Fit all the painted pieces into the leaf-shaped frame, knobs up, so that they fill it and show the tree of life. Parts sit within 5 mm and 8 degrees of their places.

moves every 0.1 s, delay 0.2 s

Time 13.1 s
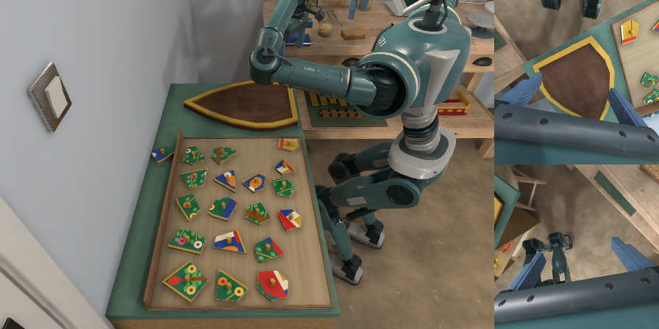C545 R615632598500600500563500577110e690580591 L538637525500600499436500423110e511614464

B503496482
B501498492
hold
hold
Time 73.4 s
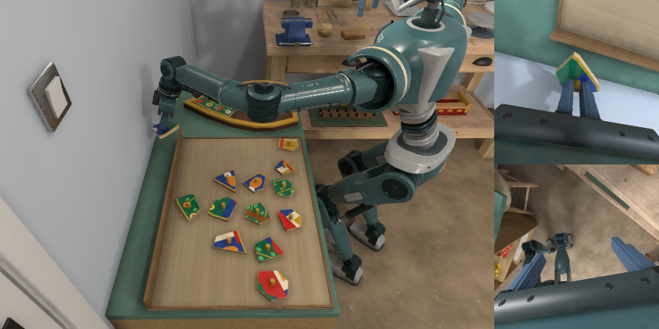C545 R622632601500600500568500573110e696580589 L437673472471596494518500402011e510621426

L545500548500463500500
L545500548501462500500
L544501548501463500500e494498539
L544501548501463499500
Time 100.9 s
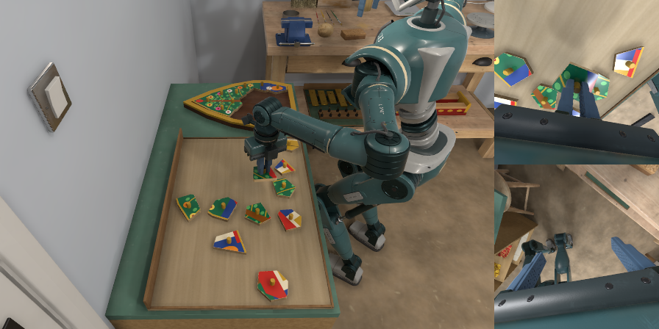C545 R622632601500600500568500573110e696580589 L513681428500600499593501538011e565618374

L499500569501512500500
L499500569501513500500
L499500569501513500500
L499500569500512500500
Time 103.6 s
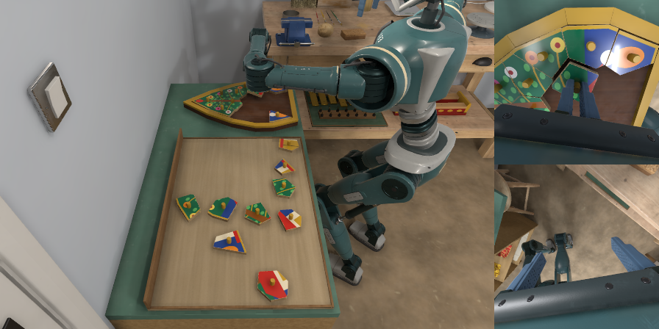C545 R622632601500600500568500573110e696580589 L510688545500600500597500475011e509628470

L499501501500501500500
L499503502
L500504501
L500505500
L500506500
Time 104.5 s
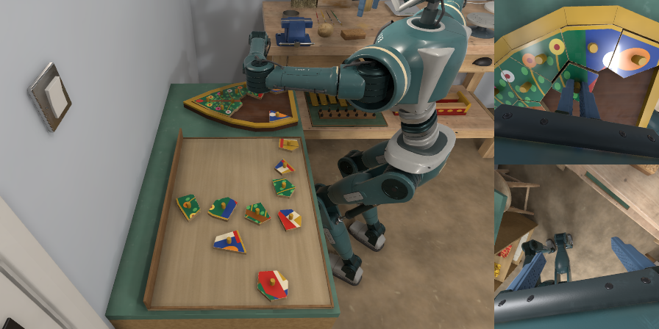C545 R622632602500600500568500573110e696580589 L509692546500600500597500474011e510630471

hold
hold
L499501500
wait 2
L500501500500501501517
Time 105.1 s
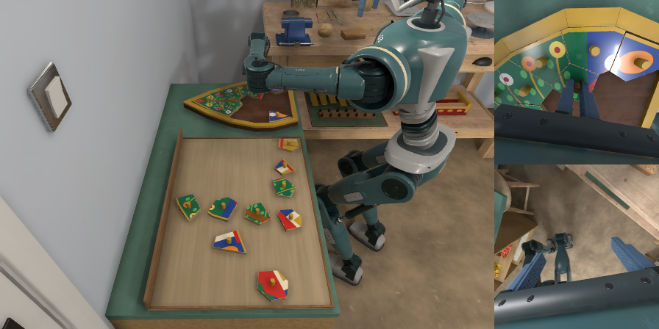C545 R622632601500600500568500573110e696580589 L509693547500600500597500474011e510630472

hold
L500501500500500500500
hold
L500498500
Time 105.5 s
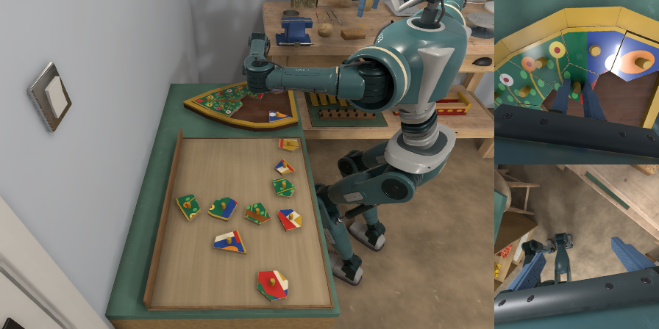C545 R622632602500600500568500573110e696580589 L509693547499600500596501474028e510630472

L500491499
L501483495
L504475481499499500500
L508473464499496500500
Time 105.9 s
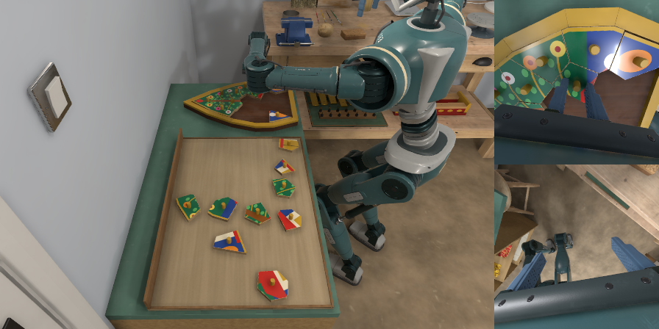C545 R622632602500600500568500573110e696580589 L509689546500600500597501474028e510629471

L511481448497491500500
L513494438495486500500
L514500434494482500500
L515501433494481500500e501494446
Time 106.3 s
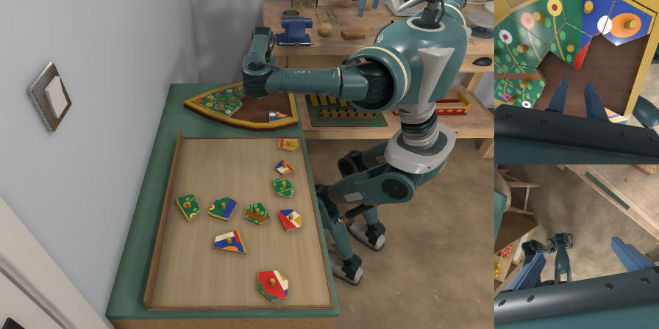C545 R622632601500600500568500573110e696580589 L513682526499600497599501485028e506625454

L515501432494480499500
L515500434494480499500
L515500434493480498500
L515501434493481498500
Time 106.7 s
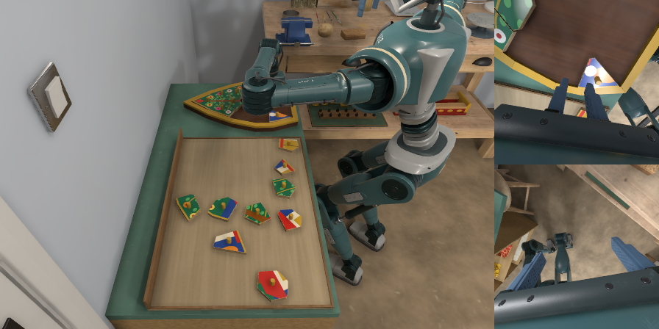C545 R622632601500600500568500573110e696581589 L520682495501599488599501517028e509624431

L515501433494481497500
L515501433494480497500
L515500433494480497500
L515500434494481497500
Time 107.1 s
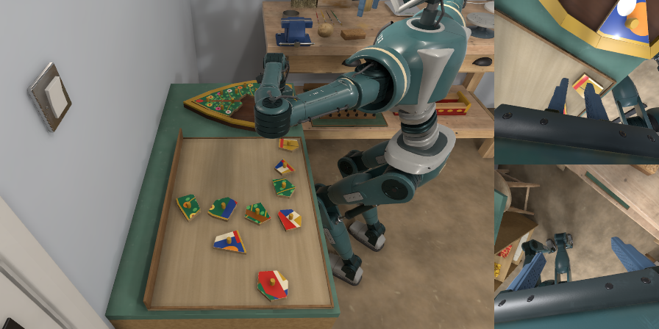C545 R622632601500600500568500573110e696581589 L526682471508598482592500540028e519623406

L515500437495484497500
L513501443496488497500
L509501458498493498500
L506502473
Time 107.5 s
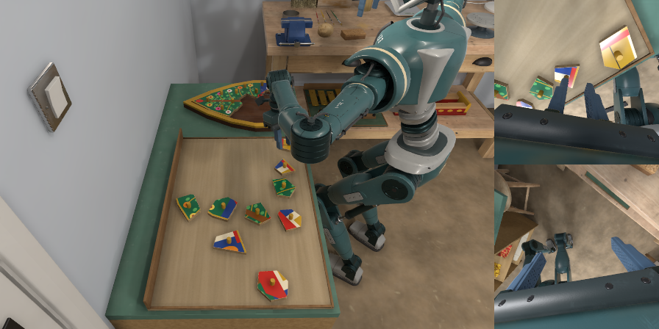C545 R622632601500600500568500573110e696581589 L532682445516596479580500560028e541620385

L503501487
L501501496499500500500
hold
L499500500
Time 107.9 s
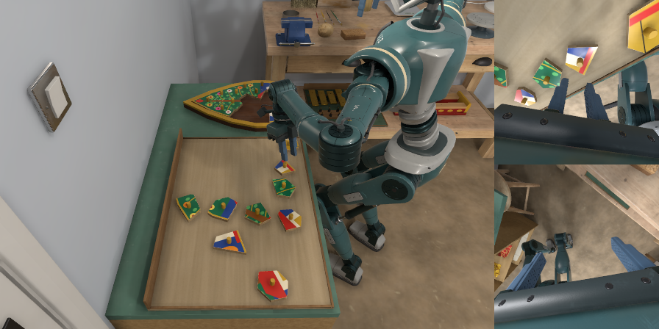C545 R622632601500600500568500573110e696581589 L534682438517596478578500562028e549619380

L499500500
L497503503
L495508506
L494518506
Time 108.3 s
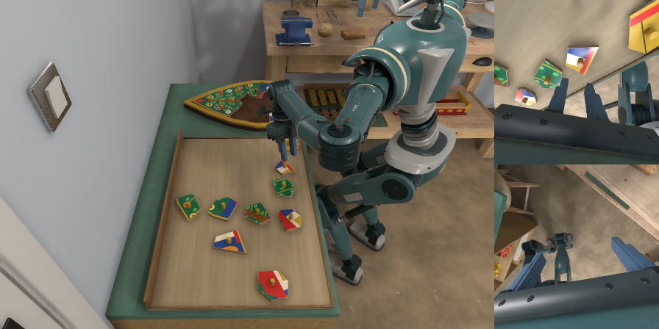C545 R622632601500600500568500573110e696581589 L533683439517596478578500562028e548619381

L495526505
L498526503
L499520501500500500472
L500511500
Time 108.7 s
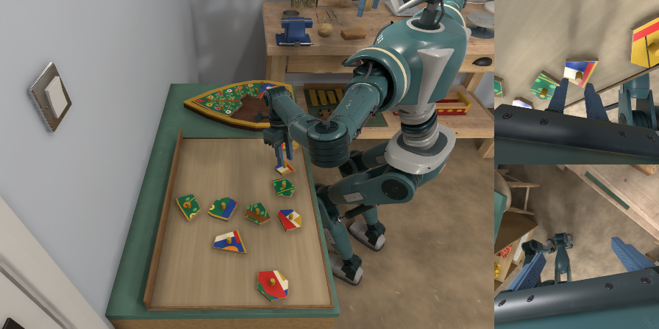C545 R622632601500600500568500573110e696581589 L531692441517596478578500562028e543619384

L500504501
L500501500
hold
hold
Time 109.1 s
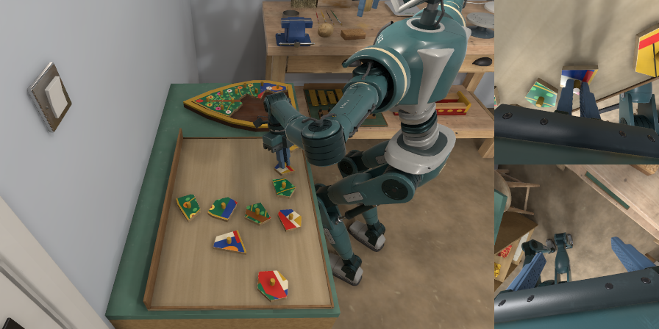C545 R622632601500600500568500573110e696581589 L531695441517596478578500562011e542619385

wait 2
L500493500
L500483503
L500471515
L500465530500501500500
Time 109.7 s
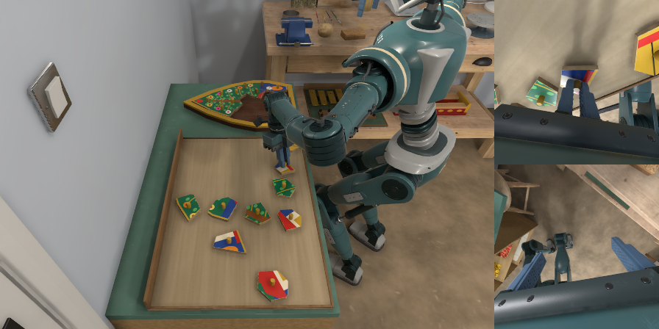C545 R622632601500600500568500573110e696581589 L531691441517596478578500562011e542619384

L499474546500504500500
L499486558500507500500e445508551
L500495565500510500500e443506564
L501499566500512500500e451503570
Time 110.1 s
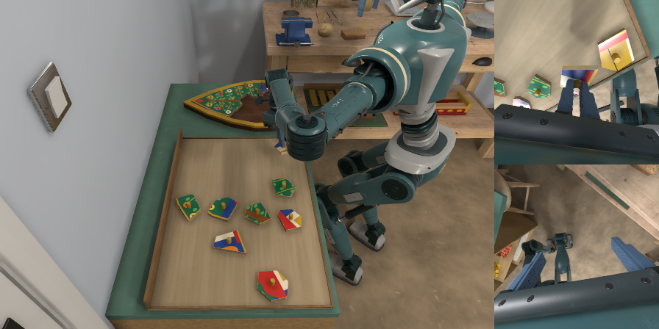C545 R622632601500600500568500573110e696580589 L531681459516596477582500558011e527622397

L502500566500513500500
L503500566500513500500
L504500566501513500500
L505500566501513500500
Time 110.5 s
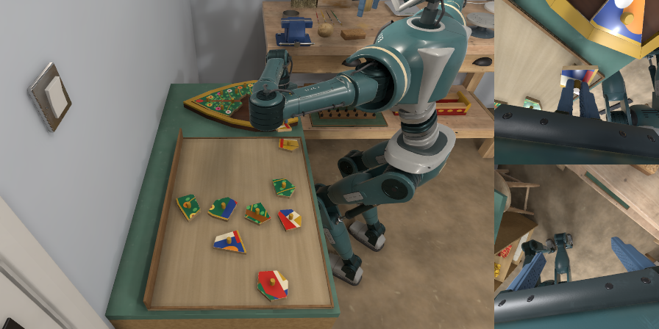C545 R622632601500600500568500573110e696580589 L531680486512596474591501542011e509624428

L505500565501513500500
L506500566501513500500
L507501566501512500500
L508502566501512501500
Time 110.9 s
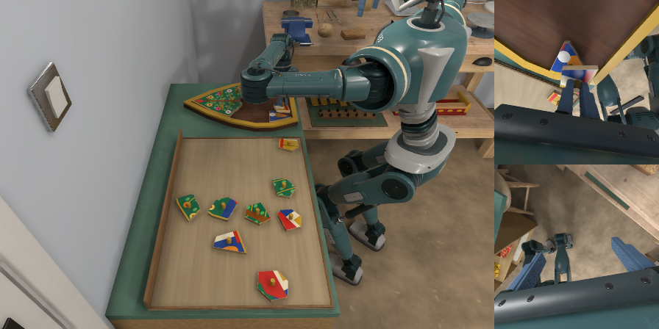C545 R622632602500600500568500573110e696580589 L533680514507596472597500525011e507625458

L507506561501508501500
L506511552501504500500
L504516533501502500500
L501517514
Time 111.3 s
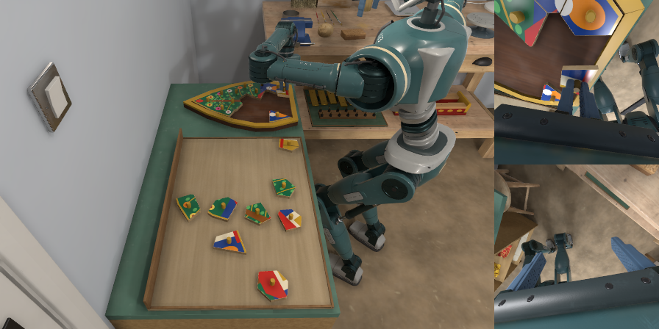C545 R622632602500600500568500573110e696580589 L537683539504596471599500513011e514626483

L499512503
hold
hold
hold
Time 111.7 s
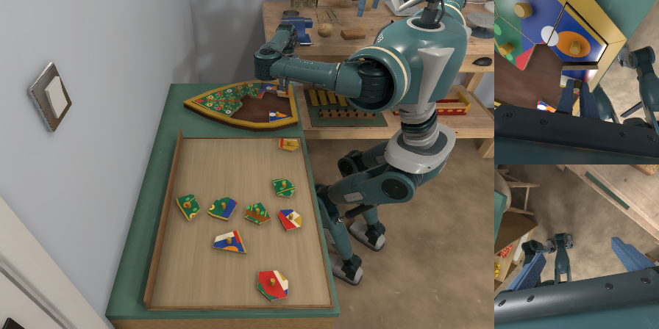C545 R622632602500600500568500573110e696580589 L537687543503596472599500512011e516628486

L499501500
L499502500
L499504500500501500500
L500505501
L500506501
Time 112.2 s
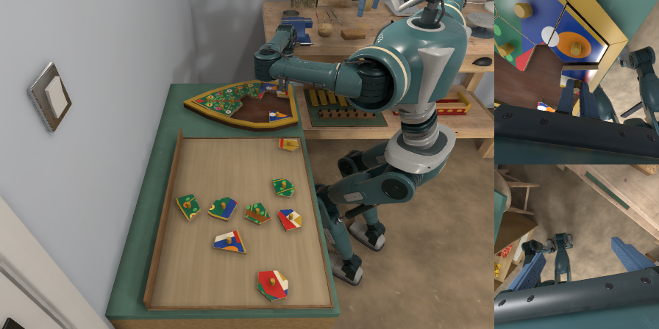C545 R622632601500600500568500573110e696580589 L537688543503596472599500512011e516629486

L500506501
L500506501
L501505501
L502503501
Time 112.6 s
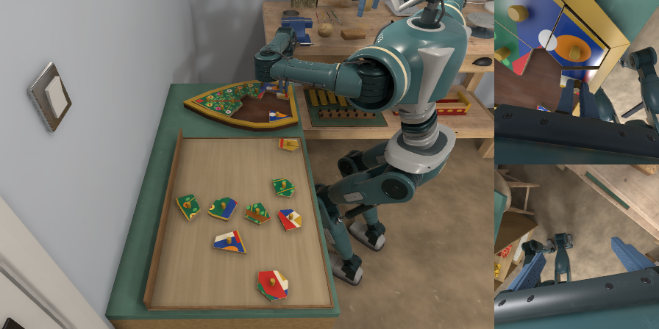C545 R622632601500600500568500573110e696580589 L537691543503596472599500511011e516630486

L502502501
L501502501
hold
hold
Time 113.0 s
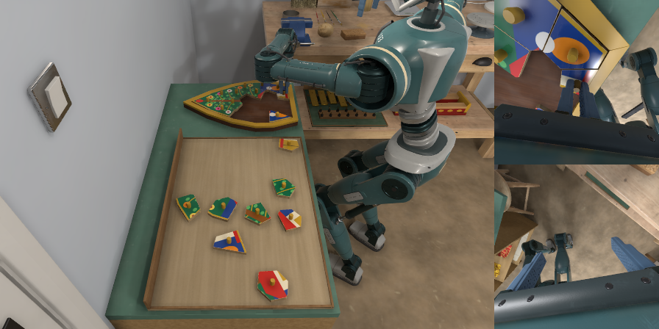C545 R622632601500600500568500573110e696580589 L537691543503596472599500511011e516630487

L500501500500500500517
hold
L500501500
hold
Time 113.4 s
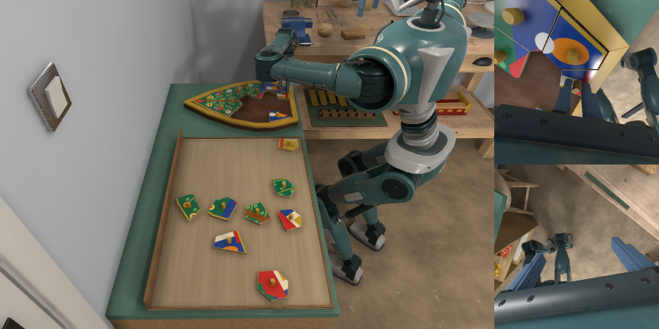C545 R622632602500600500568500573110e696580589 L537692543503596472599500511026e516631487

L500496500
L499488498
L494480489
L486475474e485485471
